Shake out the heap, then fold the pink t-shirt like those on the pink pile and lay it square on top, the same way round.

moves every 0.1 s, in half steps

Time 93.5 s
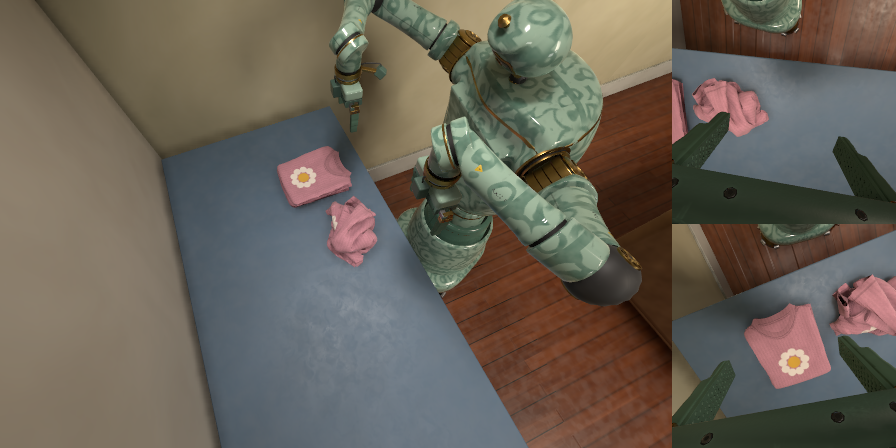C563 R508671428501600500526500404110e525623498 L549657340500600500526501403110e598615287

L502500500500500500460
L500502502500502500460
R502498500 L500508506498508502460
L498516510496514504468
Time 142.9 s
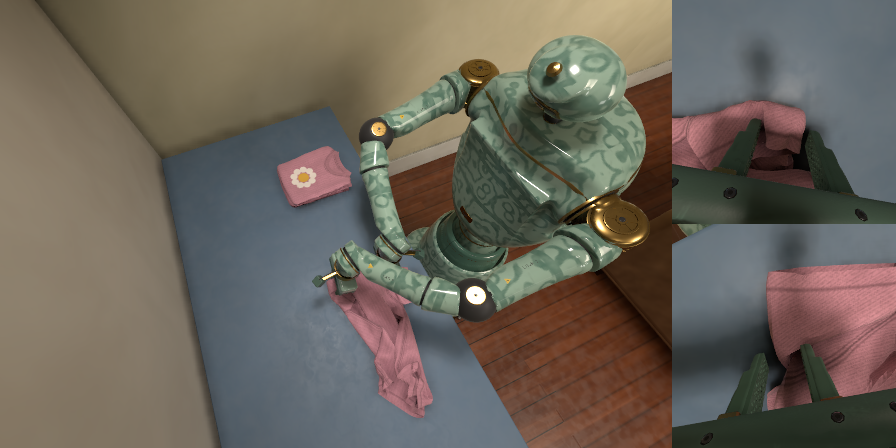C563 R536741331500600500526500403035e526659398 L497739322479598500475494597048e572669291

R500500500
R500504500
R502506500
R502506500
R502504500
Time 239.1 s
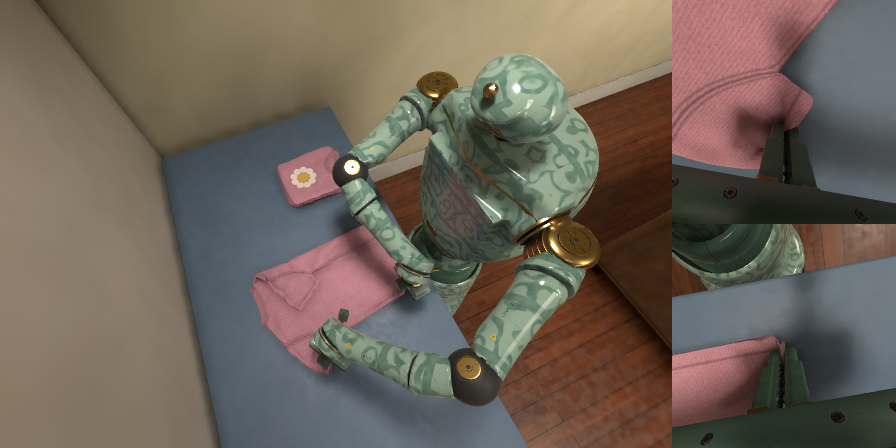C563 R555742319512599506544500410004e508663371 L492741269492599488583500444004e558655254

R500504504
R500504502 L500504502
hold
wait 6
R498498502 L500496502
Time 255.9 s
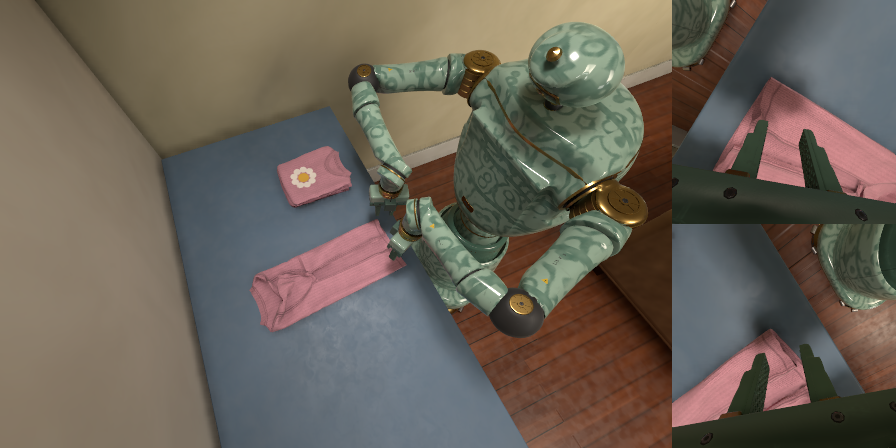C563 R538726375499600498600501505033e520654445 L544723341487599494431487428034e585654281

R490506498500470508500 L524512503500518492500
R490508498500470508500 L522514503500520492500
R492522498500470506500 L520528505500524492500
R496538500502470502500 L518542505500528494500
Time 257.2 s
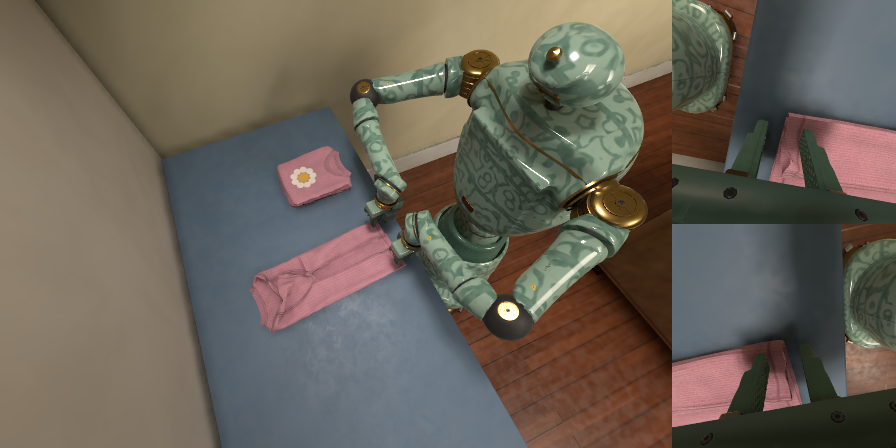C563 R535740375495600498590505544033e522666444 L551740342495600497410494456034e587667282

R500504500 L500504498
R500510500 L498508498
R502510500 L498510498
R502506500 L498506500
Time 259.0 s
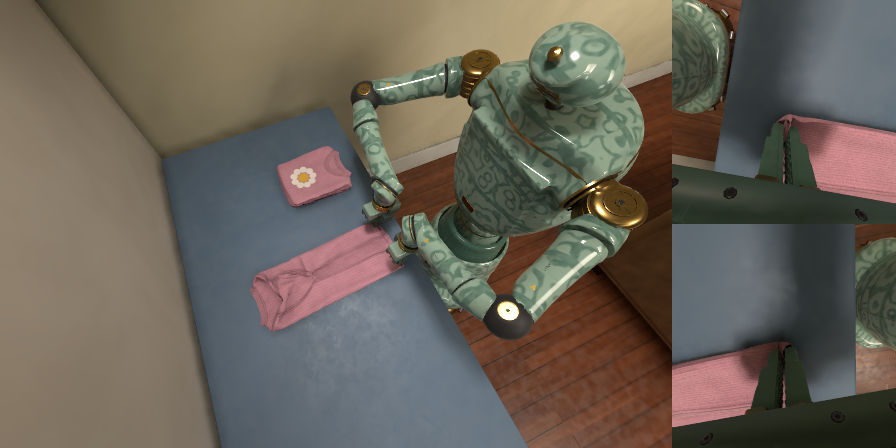C563 R533742374495600498590505544004e522667443 L548741341495600497410494456004e587668282

L496504498
hold
hold
R500504500
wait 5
R502496500 L502494500502500498500
R506488502 L506486502502500496500
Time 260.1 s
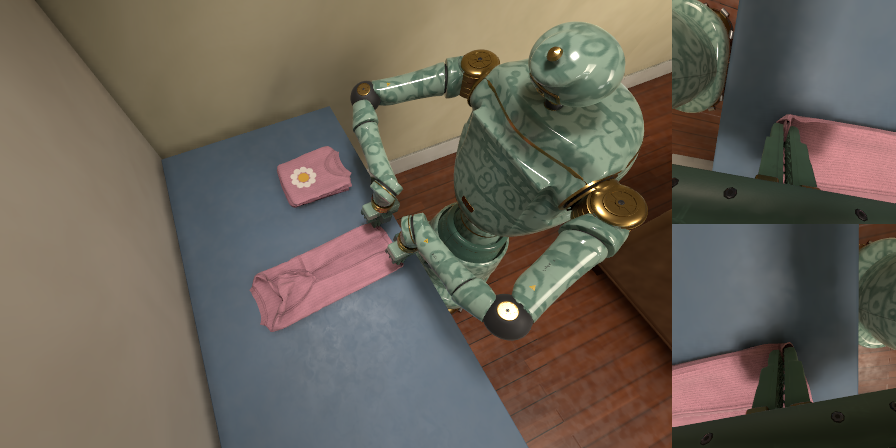C563 R533742373496600498590505544004e522667443 L548741341495600498410495456004e587668282

R512480506500500498500 L512480504
R520476509 L520478509500498496500
R528478513502498498495 L530480513502498496500
R535484517502498496500 L535484517502500496500
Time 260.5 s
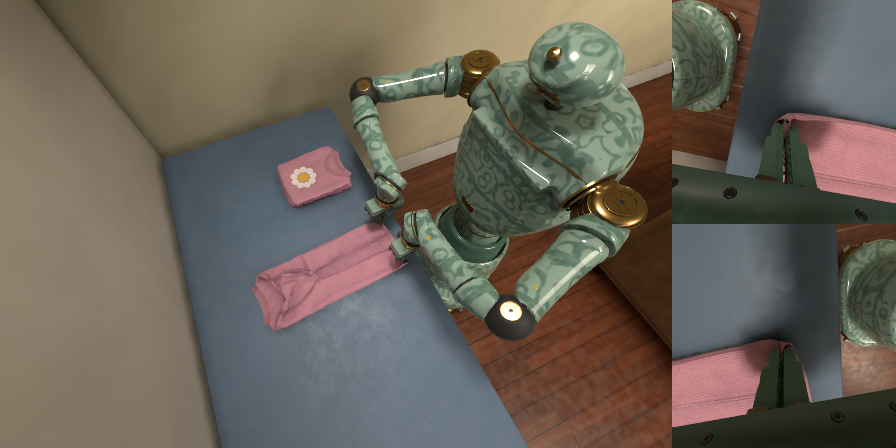C563 R536738375497600498590504544002e521664444 L552737343498600499410497456004e587665281

R543490521502500496500 L541488521502500496500
R545492524502500496500 L545490524502500496500
R547490524502500496500 L547490524502500496500
R549490522502500494500 L549490524502500494500
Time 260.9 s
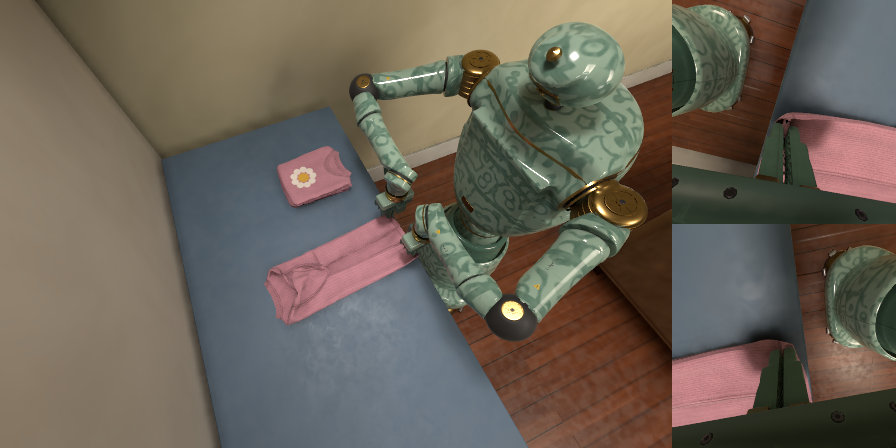C563 R545735380499600499590501544002e521663446 L561735347500600500410500456004e586663281

R553492524504500494500 L551490526502500494500
R553492526504500494500 L553490526502500494500
R547490524504500494500 L547488524504500494500
R539488519502500492500 L537486519504500494500
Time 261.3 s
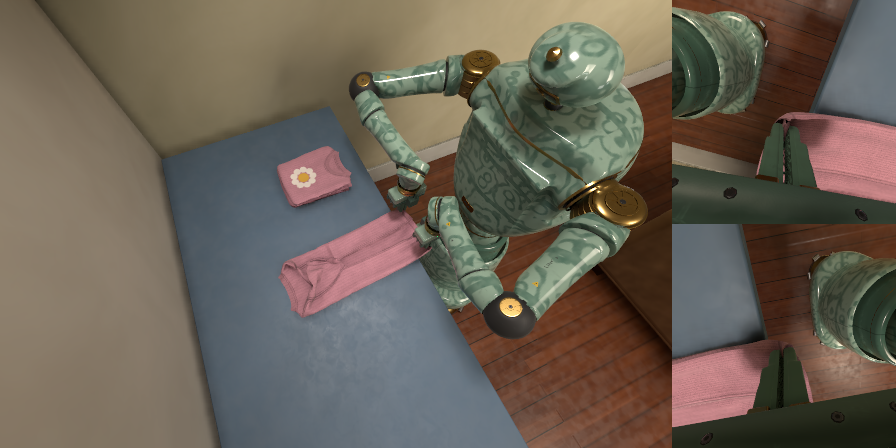C563 R555734385503600502590496544002e521661446 L571732352504600502410505456004e585662282

R524484511502500494500 L522484513502500494500
R510478504 L510478506
R500468500 L502468500
R498460498 L498460498
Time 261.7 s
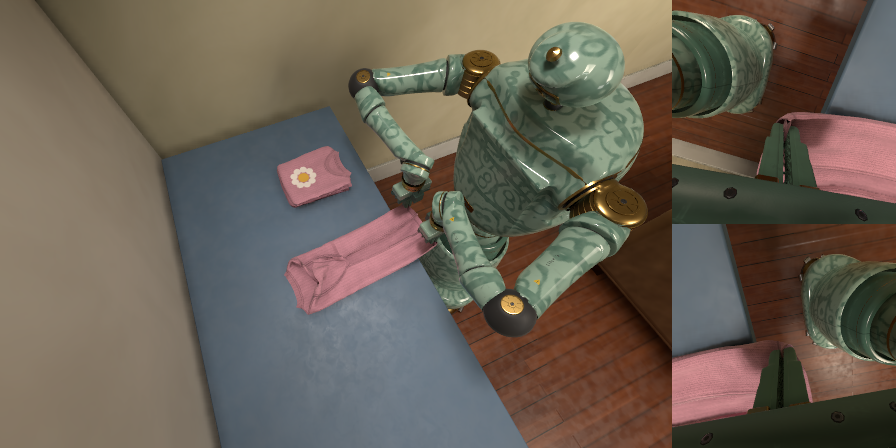C563 R558729386506600503590494544002e520658446 L574728354506600503411507456004e584659282

R494454496 L492456496
R490456496 L488456494
R490462496 L488462494
R492472496 L490472496
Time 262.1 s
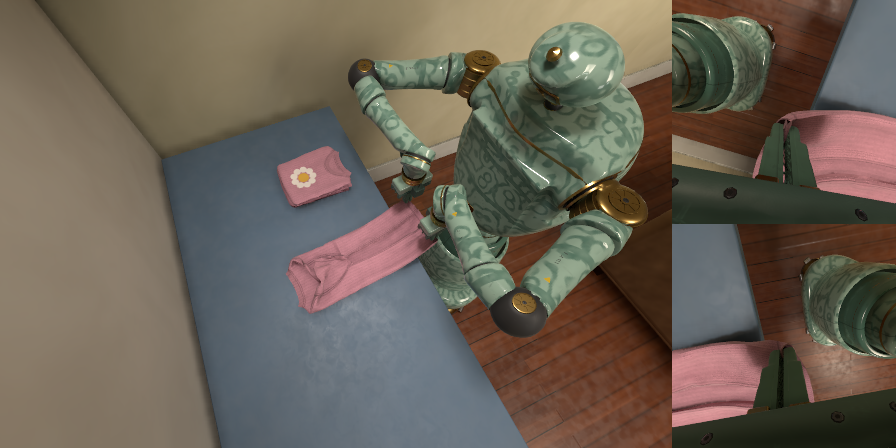C563 R556720385506600503590494544002e520651447 L572719353506600503411507456004e585651281

R494484496 L494484498
hold
hold
hold
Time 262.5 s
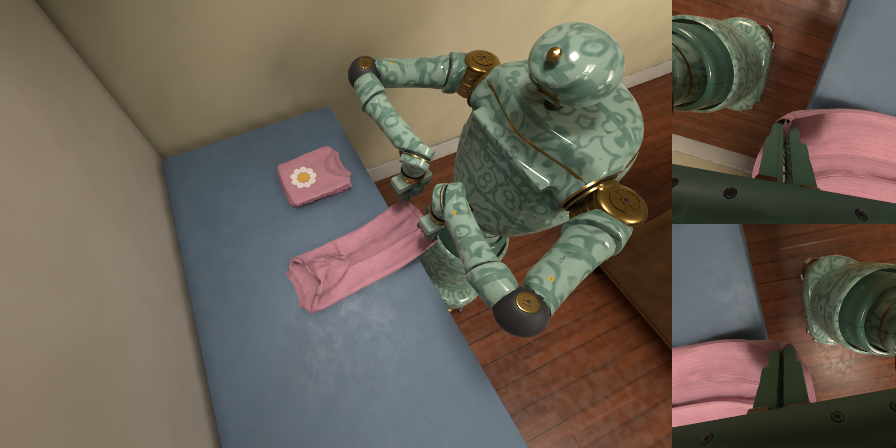C563 R555718385506600503590494544002e520649447 L571717352507600503411507456004e585650281

R496490500 L496492498
R490480496 L490482496500500502500
R482470491498500502500 L484472493498500504500e502486498
R476464489498500504500 L478466489498500506500
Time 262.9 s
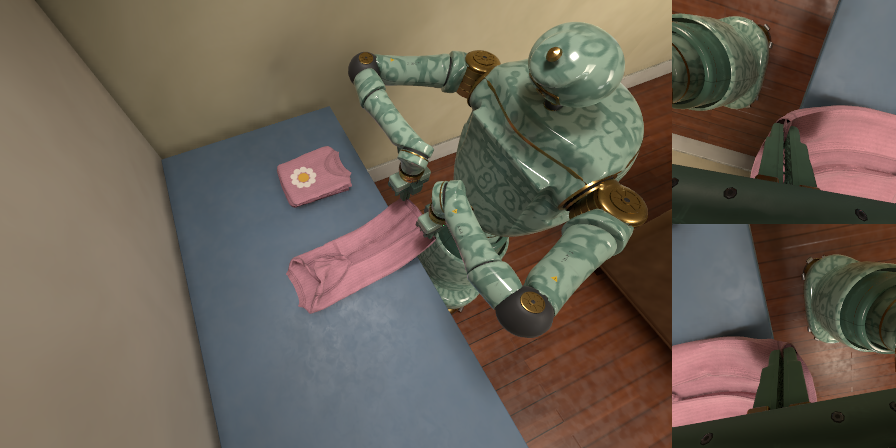C563 R553714384505600502590495544002e520647447 L568713351505600502410505456004e585648281

R468460485498500506500 L470462485498500506500
R465460483498500506500 L465462483496500506500
R461462481498500506500 L461464481496500506500
R459466481496500506500 L459468481496500506500
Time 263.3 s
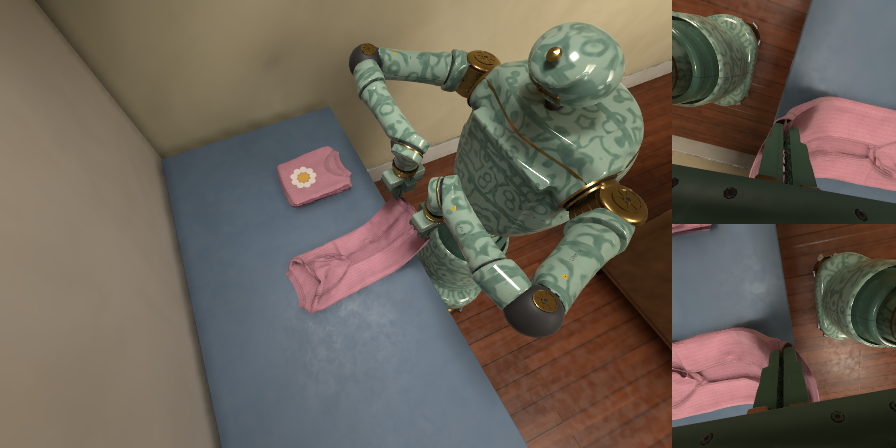C563 R545706380501600500590499544002e520641448 L561706347501600500410501456004e586643280

R457472479498500506500 L457472479498500506500
R453476478498500506500 L455476476498500506500
R455478476498500506500 L455480476498500504500
R457482479 L457484479498500504500
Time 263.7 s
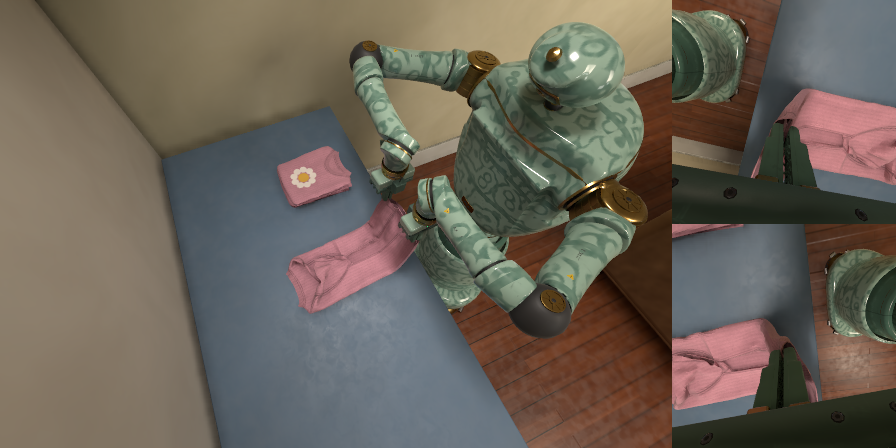C563 R535701375497600499590503544002e521639447 L551701343497600499410497456004e587640279

R464488485498500504500 L466488485498500504500
R474494489498500504500 L476492489498500504500
R488496494 L488494494
hold
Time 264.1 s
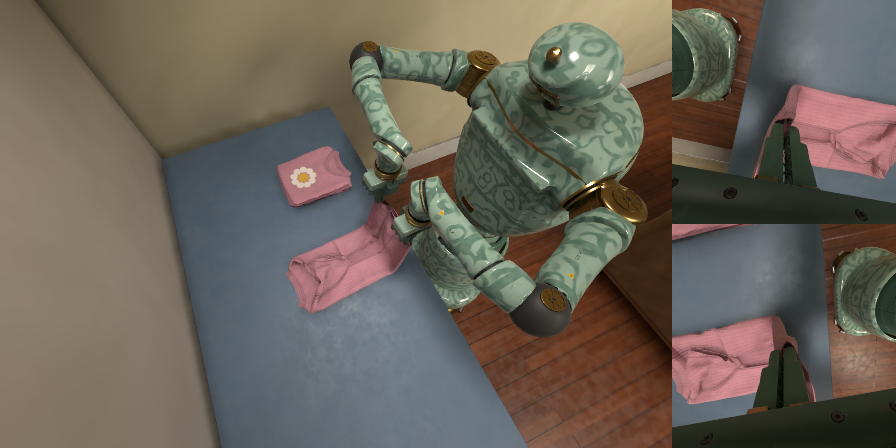C563 R531700373496600498590505544002e521639445 L547700340496600498410495456004e587639280

hold
hold
hold
B501500500
B504500500
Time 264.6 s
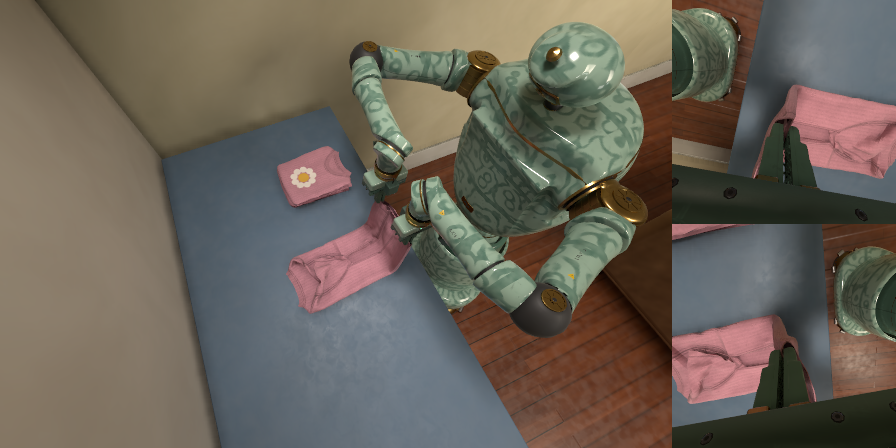C563 R531700373496600498590505544002e521639445 L547700340495600498410495456004e587639279

L500500500 B508501500
B511501500
B515501500
B517501500
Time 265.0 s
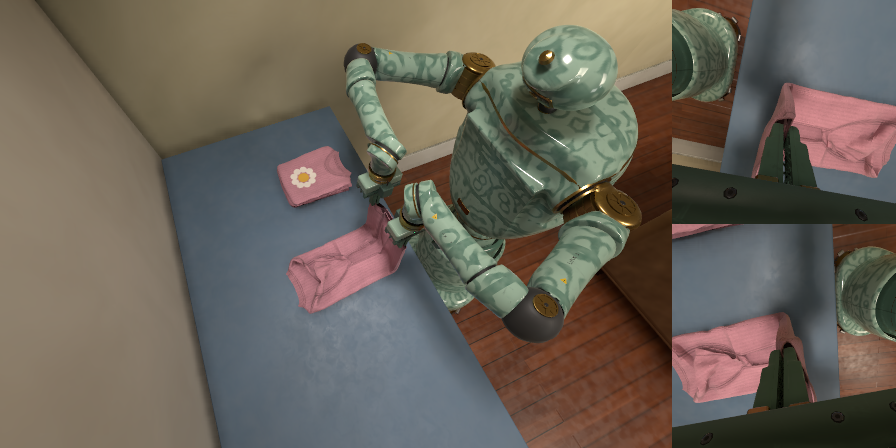C563 R526700370496600498590505544002e517639443 L542700338495600498410495456004e583639277

B520501500
R500500500 B522501500
B523502500
B523502500
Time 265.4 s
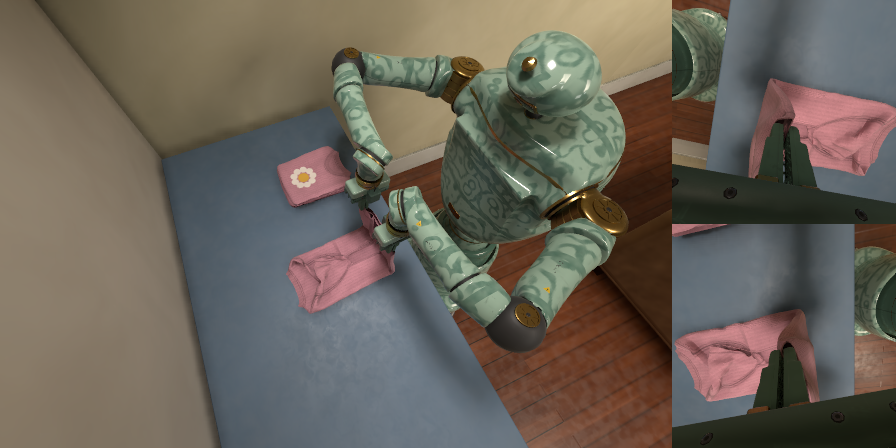C563 R518700366496600498590505544002e509639440 L534700334496600498410495456004e575639274

B524502500
B525501500
B524501500
B522501500
